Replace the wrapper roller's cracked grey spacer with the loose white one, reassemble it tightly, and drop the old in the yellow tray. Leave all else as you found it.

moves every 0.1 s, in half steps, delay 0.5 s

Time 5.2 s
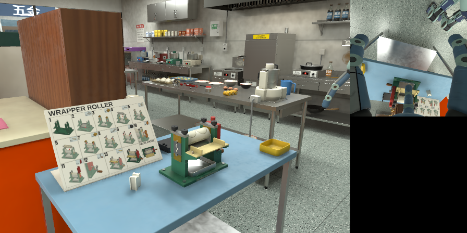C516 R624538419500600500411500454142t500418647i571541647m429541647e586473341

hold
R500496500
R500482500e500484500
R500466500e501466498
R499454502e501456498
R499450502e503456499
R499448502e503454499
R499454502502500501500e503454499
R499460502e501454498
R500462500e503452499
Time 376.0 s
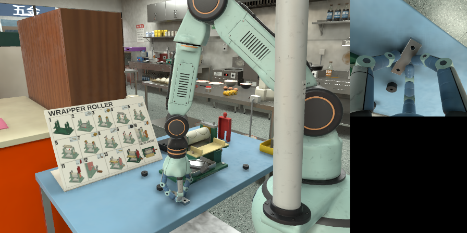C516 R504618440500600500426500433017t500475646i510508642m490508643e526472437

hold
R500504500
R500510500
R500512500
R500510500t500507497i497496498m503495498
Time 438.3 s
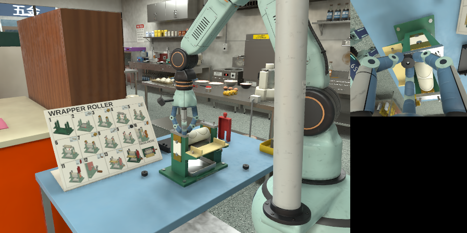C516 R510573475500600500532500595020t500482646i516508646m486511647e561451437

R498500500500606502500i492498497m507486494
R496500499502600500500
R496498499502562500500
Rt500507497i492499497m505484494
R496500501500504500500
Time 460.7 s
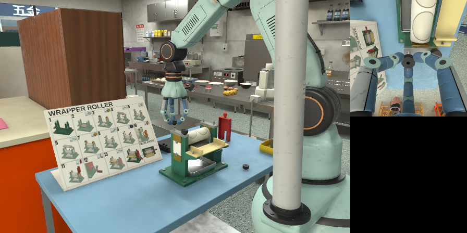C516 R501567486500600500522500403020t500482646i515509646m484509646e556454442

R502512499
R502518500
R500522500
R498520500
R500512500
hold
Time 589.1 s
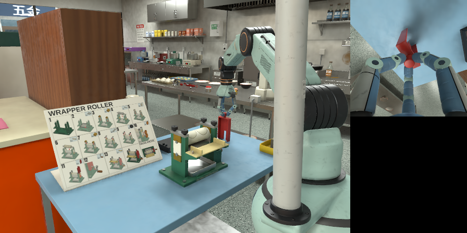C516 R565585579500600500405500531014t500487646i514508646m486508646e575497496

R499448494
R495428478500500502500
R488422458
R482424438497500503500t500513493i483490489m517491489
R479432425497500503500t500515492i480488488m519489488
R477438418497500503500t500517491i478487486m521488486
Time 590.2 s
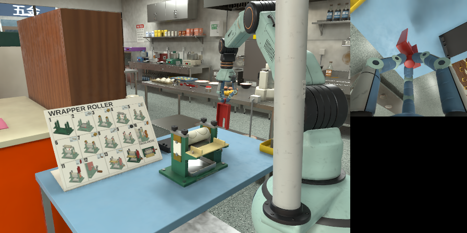C516 R559559559497600499405497531013t500487646i513508646m486508646e575473480

R476442414497500503500
R476444414495500505500
R475450416
R478462423497500503500
R482490440
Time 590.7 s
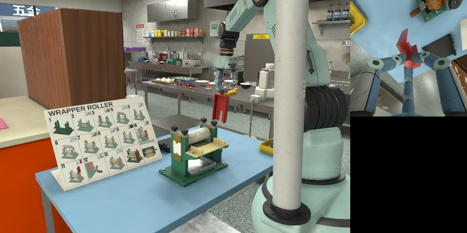C516 R553544535493600498405494530013t500487646i513508646m486507646e575457458

R488522458498500501500
R491558479
R493584494498500501500
R492594498
R493592496
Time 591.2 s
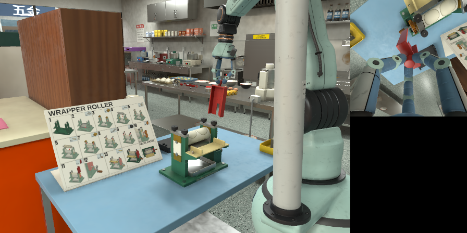C516 R547535515490599497405492530013t500487646i513508646m486507646e577448439

R495576497
R497556497
R497540497
R497528497
R498514500
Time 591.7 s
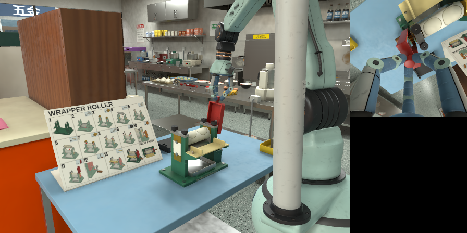C516 R545558513490599495405492531013t500487646i513508646m486507646e575451445

hold
hold
Rm523488485
R502500500
R501506502500498502500
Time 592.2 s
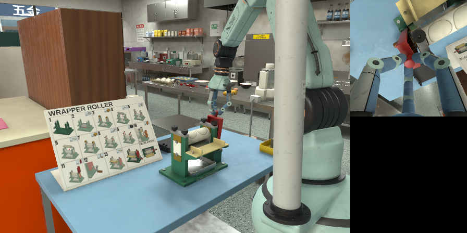C516 R544566513490599495405492530013t500487646i513508646m486507646e573453450

R503510503500496502500
R503510503
R502508500500498500500
R500506500
R500506500
R502504500
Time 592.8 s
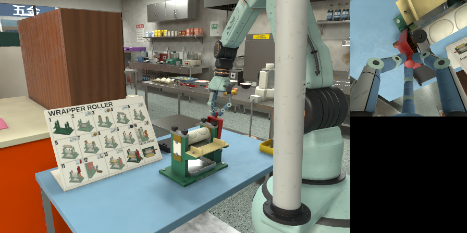C516 R544567513489599495405491529013t500487646i513508646m487508646e573453451

R504502499
R506500499
R506500499
hold
R502502500
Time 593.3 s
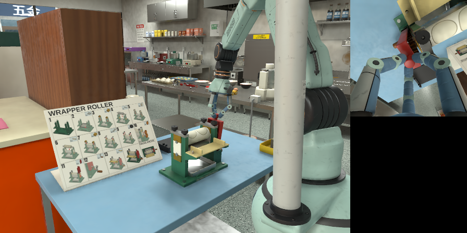C516 R545569513489599495405491528013t500487646i513508646m487508646e573454452

R498504500501502496500
R493506496501502494500
R485506494504502491500
R481508493505502489500
R484510496504502491500
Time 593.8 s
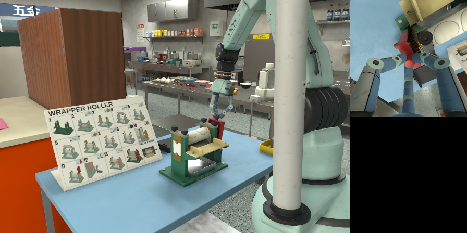C516 R546569513489599495405491528013t500487646i513508646m487508646e573454452

R494512501501500496500
hold
R498512501
R496510499
R496504501
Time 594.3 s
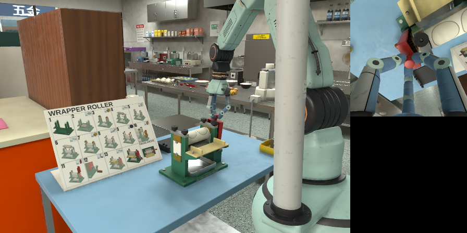C516 R543570512496600498405497530013t500487646i513507646m487507645e571453450

R496496501500498500500
R498490501
R500486500498498501500
R509488504496498509500
R514494510494500515500
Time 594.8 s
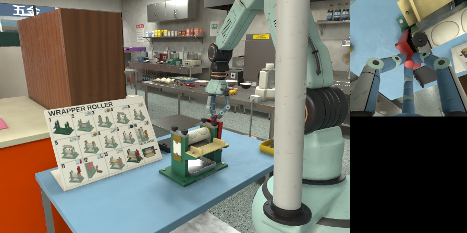C516 R543569512497600498405497530013t500487646i513507646m487507645e571453450

R511498507495500511500
R503500503
hold
hold
R498506500500502498500
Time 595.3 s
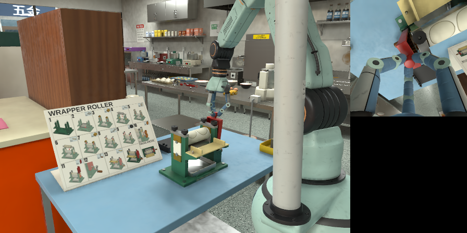C516 R544567513491599495404492528013t500487646i513508646m487508646e572453450

R497510497501502496500
R499510498
R500508500
R504506501500502500500
R506502499
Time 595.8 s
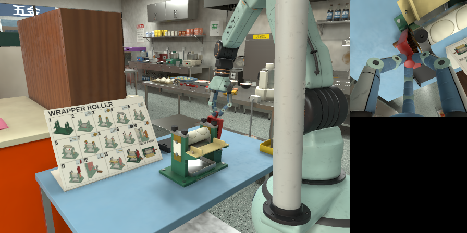C516 R544568513490599495405492529013t500487646i513508646m487508646e573453451

R506500499
R506500499
R504502499
hold
R496504499501500496500
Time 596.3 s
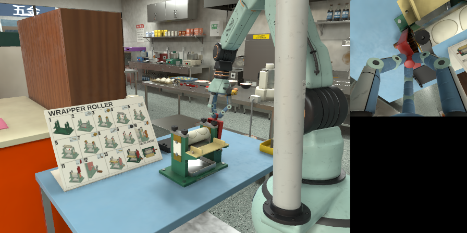C516 R545569513491599495405493530013t500487646i513508646m487508646e572454451

R492506498501502494500
R487508495504502491500
R483508494505502489500
R487506495504502491500
hold
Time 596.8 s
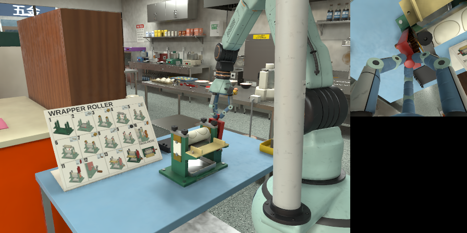C516 R546570513491600495405493530013t500487646i513508646m487508646e572454451

R500500500500500500500
hold
hold
R492504498501498494500
R485506494504498491500
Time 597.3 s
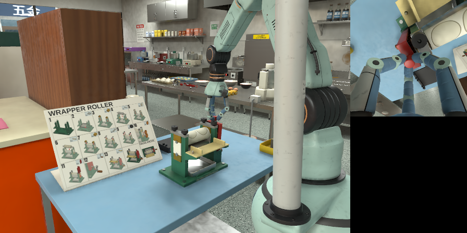C516 R543571512499600498405499532013t500487646i513508646m487508646e570454451

R487506495
R496504499
hold
hold
Rt500513493i483490490m517491489
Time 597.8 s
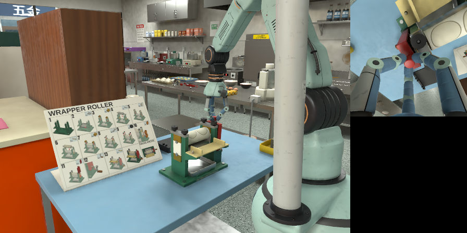C516 R541572512502600499405502531013t500487646i513508646m487508646e568454451

Rt500505498i494497497m506497497
Rt500499500i501500500m499500500
Rt500497500i503502500m497501500
Rt500495500i504502500m496502500
Rt500491500i506504500m493504500
Rt500492500m495504500
Ri503502501m497502501
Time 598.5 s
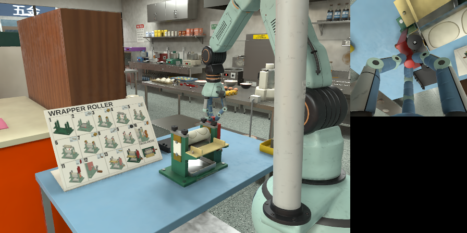C516 R541572511502600500405502530015t500486646i515508646m486508646e568454451

hold
hold
R500480500t500493500i505503500m494503500
R502456499t500491501i507505500m492505500
R515432497m493504500
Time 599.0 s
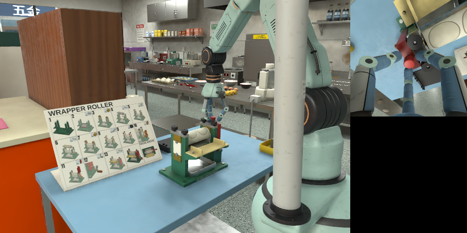C516 R541572511502600500405502530033t500476646i521512647m479512646e568454451

R530418497t500497500
R548414495
R562416492
R564422491
R560430492499500498500
R551448494
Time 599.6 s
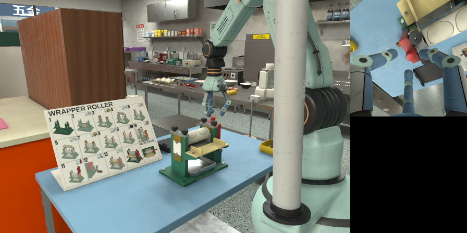C516 R544559511502600500405502530049t500467647i528516647m472516647e572450444

R540468495
R528492496
R515512497
R506514499
hold
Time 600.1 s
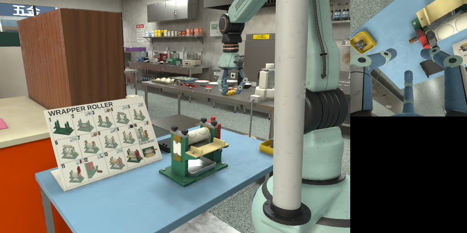C516 R558540509502600500405502530050t500467646i528517647m471516647e580446431

hold
hold
hold
hold
hold
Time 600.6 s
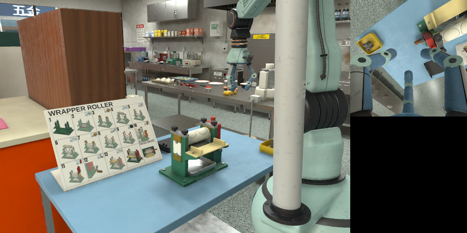C516 R564540508503600500405503530050t500467646i528517647m471516647e581446430

hold
hold
hold
hold
hold
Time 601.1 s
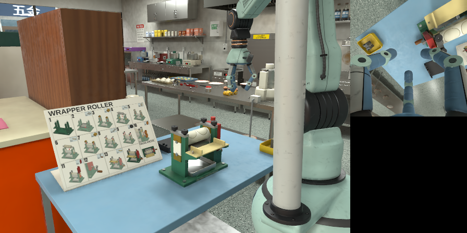C516 R564540508503600500405503530050t500467646i528517647m471516647e581446430

hold
hold
hold
hold
hold
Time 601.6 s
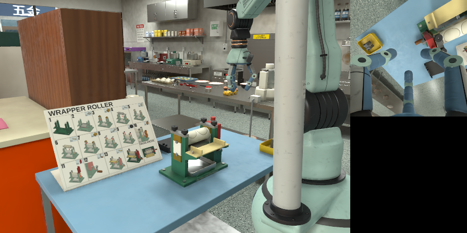C516 R564540508503600500405503530050t500467646i528517647m471516647e581446430

done
